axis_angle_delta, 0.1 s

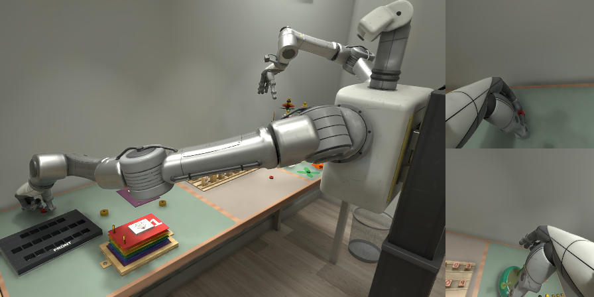R 602 -304 318, 1 0 -100, 87 -49 0, 104, tips 9 -10 133, 25 112 135, 7 113 135, -11 113 131. L 807 593 10, 12 -21 -97, -87 -49 0, 1, tips 18 -38 123, 19 -64 124, 6 -46 80, -11 -43 72. Base. Camera -161 834 569, 62 -70 -36, -73 -68 5

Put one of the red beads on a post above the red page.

right position: 0.0 0.0 0.0
left position: -0.1 0.0 0.7; gripper: 0.0; thumb: 0.0 -0.4 -0.2; index: 0.0 0.2 -0.2; middle: 0.0 0.0 -0.2; ring: 0.0 0.0 -0.3
base: 0.0 0.0 0.0
